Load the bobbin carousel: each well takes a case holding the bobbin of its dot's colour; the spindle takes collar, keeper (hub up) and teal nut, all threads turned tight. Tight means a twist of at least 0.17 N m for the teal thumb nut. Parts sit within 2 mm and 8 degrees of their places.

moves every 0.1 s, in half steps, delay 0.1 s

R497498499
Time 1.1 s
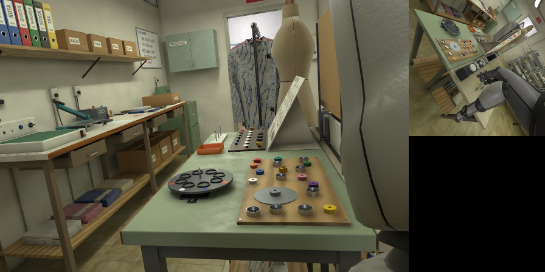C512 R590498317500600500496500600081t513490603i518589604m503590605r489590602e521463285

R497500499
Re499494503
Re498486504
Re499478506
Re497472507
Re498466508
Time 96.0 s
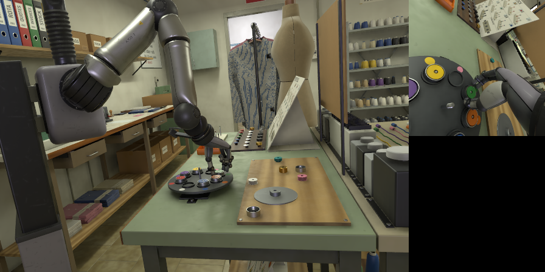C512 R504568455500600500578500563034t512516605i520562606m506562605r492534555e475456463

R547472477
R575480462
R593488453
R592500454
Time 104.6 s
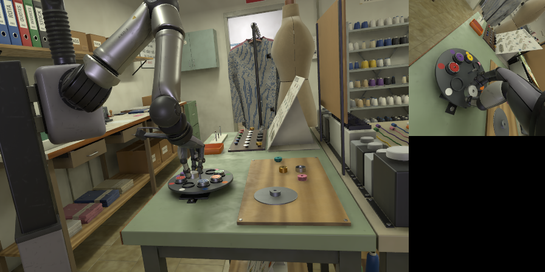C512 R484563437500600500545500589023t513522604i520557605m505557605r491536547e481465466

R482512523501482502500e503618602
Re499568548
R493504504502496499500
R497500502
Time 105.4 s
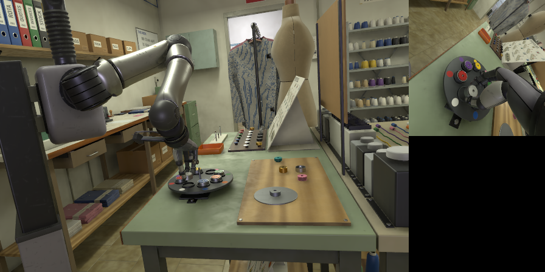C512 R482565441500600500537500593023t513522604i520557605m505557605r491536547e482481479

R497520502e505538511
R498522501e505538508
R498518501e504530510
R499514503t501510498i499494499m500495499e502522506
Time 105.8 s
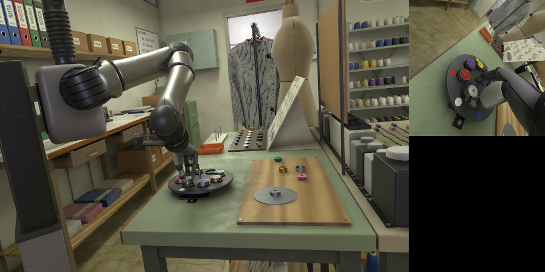C512 R482568441500600500537500593023t513522604i520557605m505557605r491536547e483487480

Rt500504500i500498500m500498500
R498504501t500499500i500501500m500501500
Rt500498500i500502500m500502500
Rt500498500i500504500m500504500
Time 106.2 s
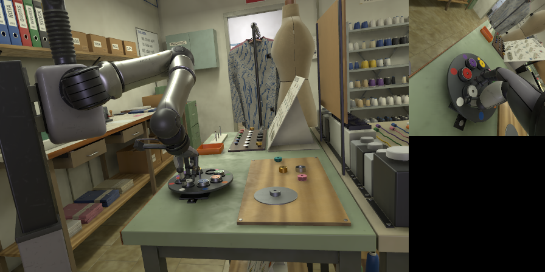C512 R482570441500600500537500593025t513520605i521558606m506558605r491536547e483488481

Rt500497500i500504500m500504500
Rm500504500
Ri500502500r500499503
Rr501498505
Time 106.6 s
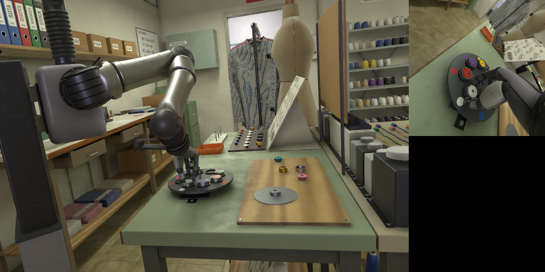C512 R482570441500600500537500593033t512517605i521562606m506562605r491536547e483489481

Rr501498506
Ri499500500r500499505
R498488501r500500504
R499476503
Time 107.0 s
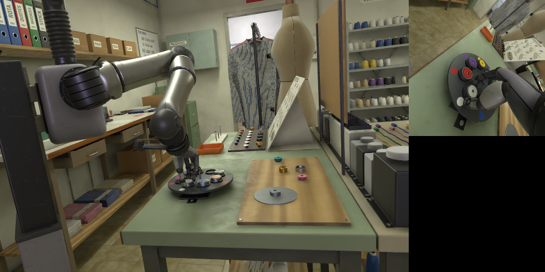C512 R482569441500600500537500593033t512516605i520562606m506562605r491534554e483488481

R508458502
R521446503500502500500
R550442501500504500500e481438500
R579448502500506500500e484440494
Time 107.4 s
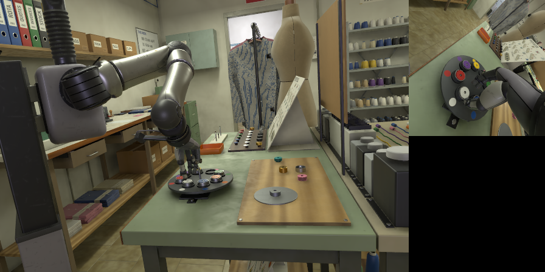C512 R484563441500600500537500593033t512516605i520562606m506562605r492534555e481485482

R612460500500506500500e493456488
R633474501500508500500e504482483
R646488502500508500500e515502479
R650498502499508498500e523514473
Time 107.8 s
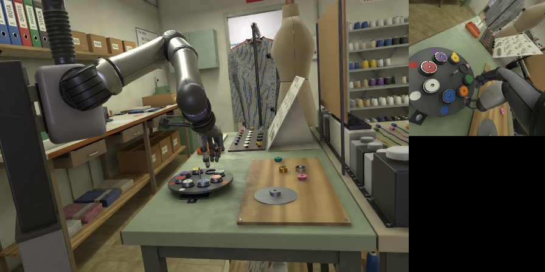C512 R505557441499600500541500591033t512516605i520562606m506562605r492534555e480477479

R651508504499508498500e531526464
R651514504499508498500e538534455
R650522502501510497500e540544451
R646528502501510497500e542552443
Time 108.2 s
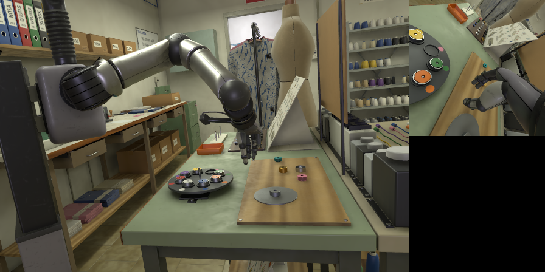C512 R530559441499600500545501589033t513516605i520562606m506562605r492534555e486482473

R634532503501510497500e539558442
R620532502501508497500
R598528502501508497500
R577526501
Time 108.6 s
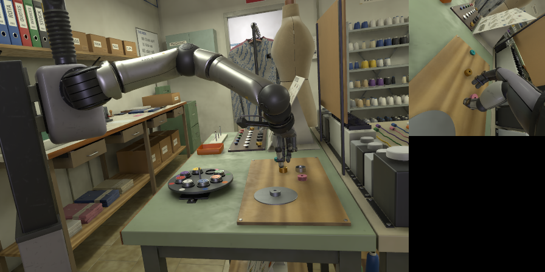C512 R549564441499600500549500587033t513516605i520562606m506562605r492534555e490489465

R553522502499506498500
R536516501499506498500
hold
hold
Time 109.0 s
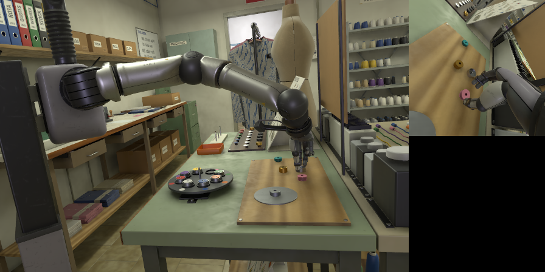C512 R559567441499600500552501586033t513516605i520562606m506562605r492534555e493496458

hold
hold
R498510501
R498520501
R498526501
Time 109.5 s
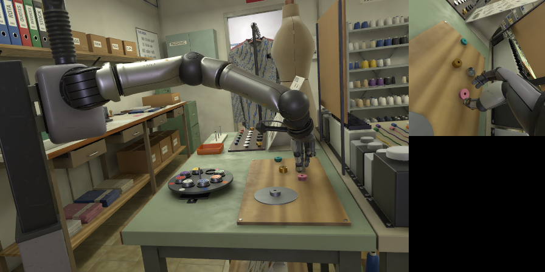C512 R559568441500600500552500585033t513516605i520562606m506562605r492534555e493497458

R498526501
R497524499
R496518500
R498510501
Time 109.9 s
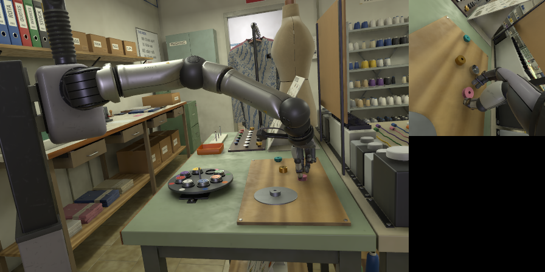C512 R559573441500600500552500585033t513516605i520562606m506562605r492534555e494499457

R498504501
hold
Rt500505500i500495500m500496500
Rt500511500i500489500m500489500
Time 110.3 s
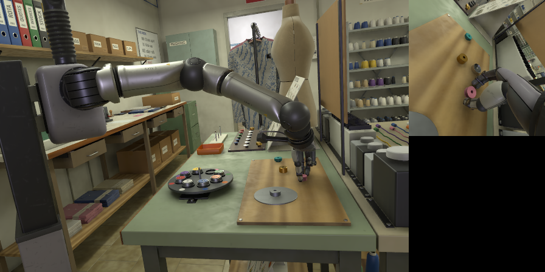C512 R560574441500600500552500585033t513517605i520562606m506562605r492534555e494500456

Rt500505499i500498499m500498500
Rt500502500i500497500m500498500
Rt500503499i500497499m500499499
Rt501507498i500494499m500495499r500500499
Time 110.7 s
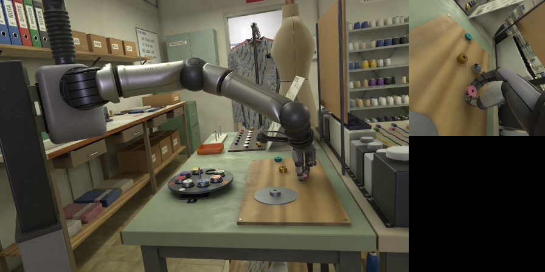C512 R560574441500600500552500585022t513522604i520557605m506558605r492534555e494500456

Rt501512497i499493498m499494498r500500497
Rt501508498i499495499m500496499
R497496502
R497488502r500500498
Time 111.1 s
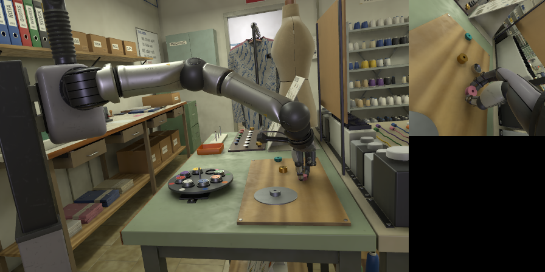C512 R560574441500600500552500585019t512524604i520555605m505555605r492534553e494500456

R497480502r500500498
R500468512e495488515
R504460526t501508498r500500498
R509460551r500500498
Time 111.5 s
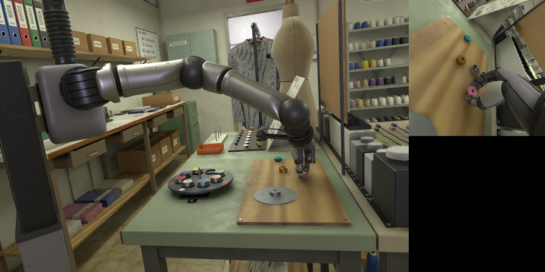C512 R560571442500600500552500585018t513524604i520555605m506555605r492534551e493497458

R513466570
R514478574i499494498r500501498
R513488565
R509498548
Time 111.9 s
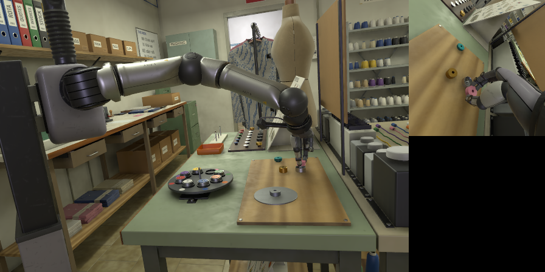C512 R562566452500600500552500585018t512524604i520555605m506555605r492535548e492495464

R504502533
hold
hold
R498498504t501507498i500495499m499498499r500501500
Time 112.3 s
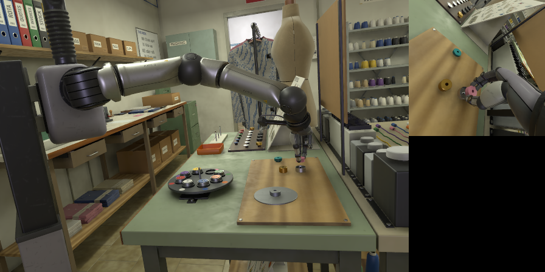C512 R563566457500600500552500585018t512524604i520555605m506555605r492535548e491496465

hold
hold
R498506501t501510498m500496499
R497514499i498494499r500500499
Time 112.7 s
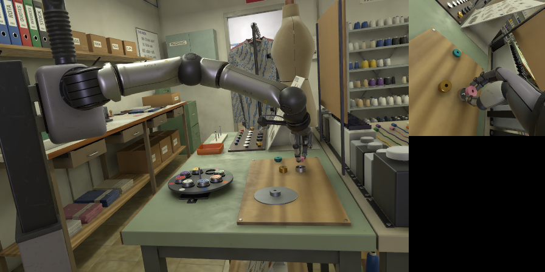C512 R563567458500600500552500585018t512524604i521554605m505555605r492536548e491496465

R497520499
R497520499t502510497
R498518501i499493498
R498514501t501508498i500495498m500497499
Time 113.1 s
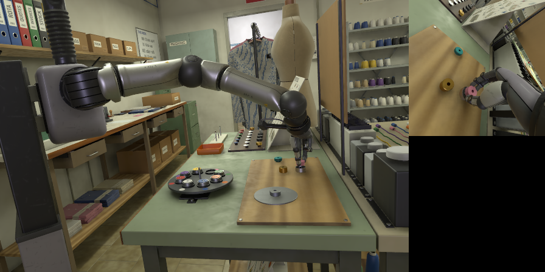C512 R563570458500600500552500585018t512524604i520555606m505555605r492536547e492498464

Rt500503500i500498500m500499500
Rt500499500i500501500m500501500
Rt500498500i499502500m500502500
Rt500497500i499504500m500504500
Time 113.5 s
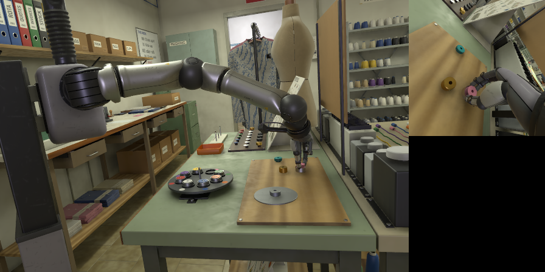C512 R564571458500600500552500585020t512523605i520555606m505555605r492536547e492499464

Rt500496500i500505500m500505500
Rt500496500i500505500m500504500r500499504
R496498500r500498505
Rr500498506
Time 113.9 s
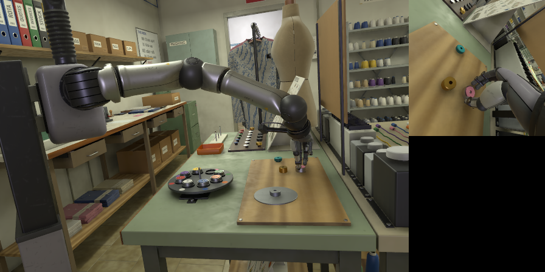C512 R564572458500600500552500585030t512518604i520561606m505561605r492535549e492499464

Rr500499505
R498498501t500497500i500502499m500503500
R498502501r500500502
R499506503i500502500
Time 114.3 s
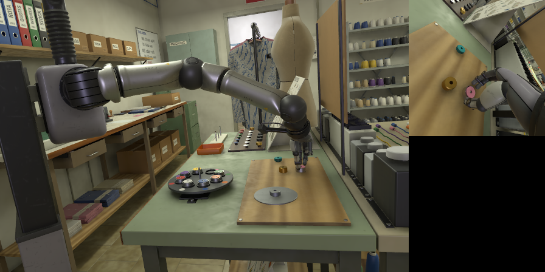C512 R563572458500600500552500585033t512516604i520563605m505562605r492534554e492499464

R498510501
R498508501
R498506501
hold
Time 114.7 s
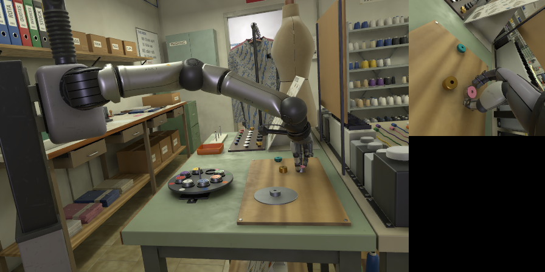C512 R564573458500600500552500585036t512515604i520564606m505564605r492534555e492500463

hold
Rt501505500i500495500m500496500
Ri500490500m500490500
Rt500505500i500494500m500496500
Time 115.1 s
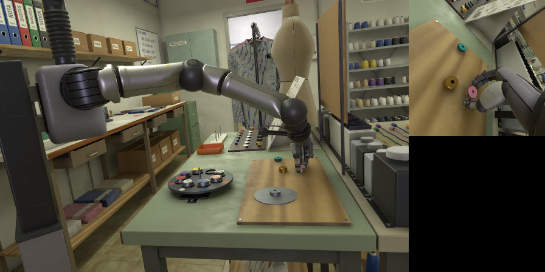C512 R564574458500600500552500585032t512517604i520562606m505562605r492534555e492500463

Rt500504500i500494500m500495500
Rt500502500i500498500m500499500
Rt501507499i500495499m500496499r500500499
Rt501513497i499493498m500495498r500500497
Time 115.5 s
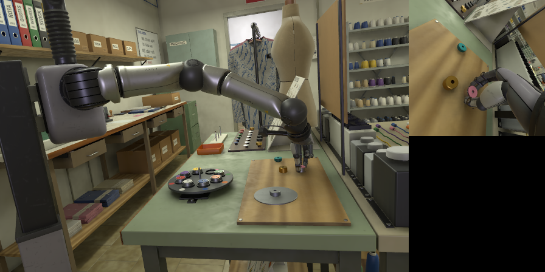C512 R564574458500600500552500585025t512519605i520557606m505557605r492534555e492500463

Rt501514496m500494497
R497496499t501515496i499491498m500493498
R497486499r500500498e499500506
R494476502r500500498
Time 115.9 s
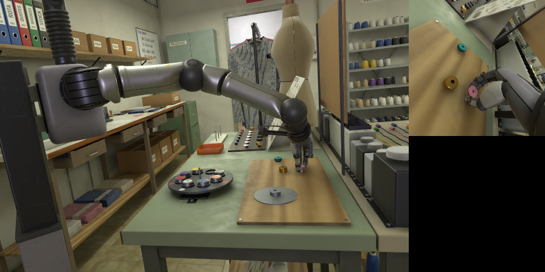C512 R564573458500600500552500585022t513521604i520556606m505556605r492534552e492500464

R481464503500498500500r500500498
R463454505500496500500
R436452507500494500500t502515496r500500498
R409456510500494500500
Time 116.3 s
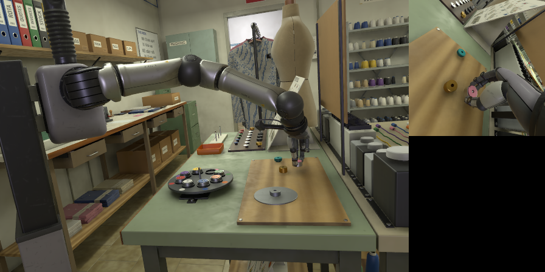C512 R560568458500600500551500586022t512521604i520556606m505556605r492534550e491497467

R383462510500492500500e452438573
R364468513500492500500i498491497r500501499e444442576
R354474512500490500500e437448576
R349482512500490500500e439444560
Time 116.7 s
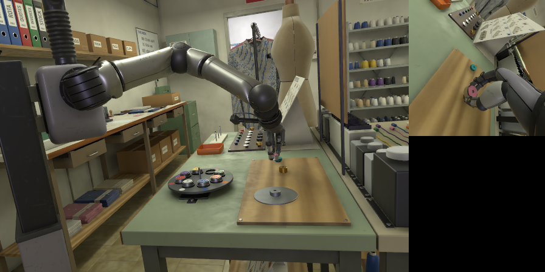C512 R542562460501600500548500588022t513521604i520556606m505556605r492534548e484486478

R348490514501490502500e445426533
R349496512499490503500r500501499e450412510
R359502513499490503500e459412491
R373508512499490503500e467422481
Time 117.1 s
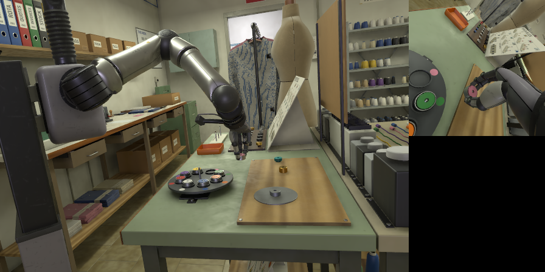C512 R515561462501600500543499590022t513521604i520556606m505556605r492535547e473471485

R393512511499490503500e480440475
R414516510499492503500e490456473
R439514508499492503500e497474481
R461512506500494500500
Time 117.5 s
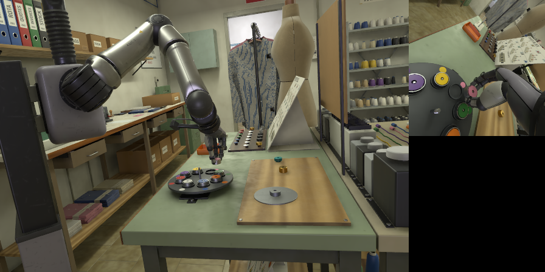C512 R500563464500600500538500592022t513521604i520556606m505556605r492536547e470463481

R479508504
R489504502500498500500
hold
hold
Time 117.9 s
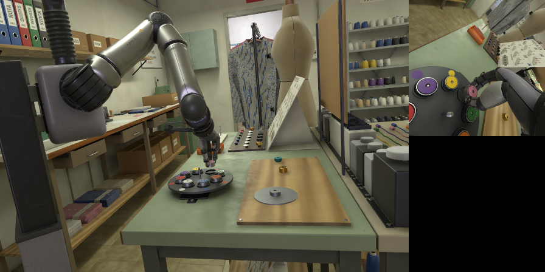C512 R498565464500600500537500593022t513521604i520556606m505556605r492536547e470463481

R498498501
hold
R498502501
R499510503
R499518503
R499522503
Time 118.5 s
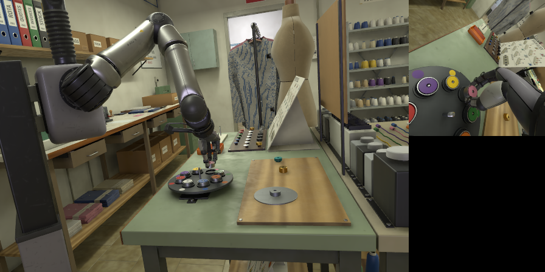C512 R498566464500600500537500593022t513521604i520556606m505556605r492536547e471464481

R500520500
R498516501
R498512501t501507499i500496499m500497499
Rt501500500i500499500m500499500
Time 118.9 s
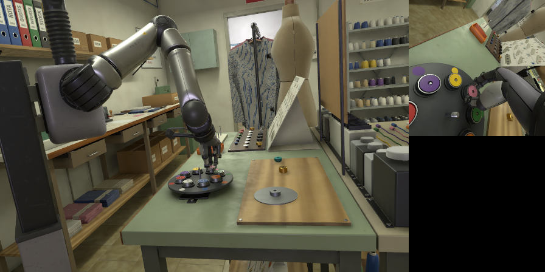C512 R498569464500600500537500593022t513521604i520556606m505556605r492536547e473466480

Rt500499500i500501500m500502500
Rt500498500i500503500m500503500
Rt499497500i500504500m500505501
Rt499496500i500506500m500507501r500499502
